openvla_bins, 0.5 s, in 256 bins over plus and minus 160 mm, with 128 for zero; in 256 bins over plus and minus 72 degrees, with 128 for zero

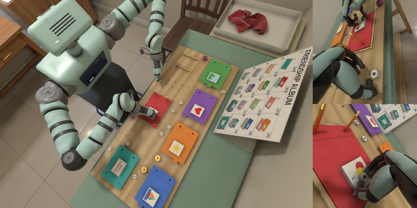R -34 61 794, 13 36 92, 96 19 -21, 8, tips 15 24 90, 15 53 91, 5 36 62. L 10 -162 858, 13 36 93, -11 -92 37, 16, tips 14 -19 90, 14 -59 91, 5 -37 62. Base. Camera 1551, -13 -36 -93

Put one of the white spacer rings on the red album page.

129 117 119 128 128 128 0 129 131 127 129 124 127 128 128 125 128 128 128 128 128 128 49 128 128 128 128 128 128 128 128 128 128 128 128
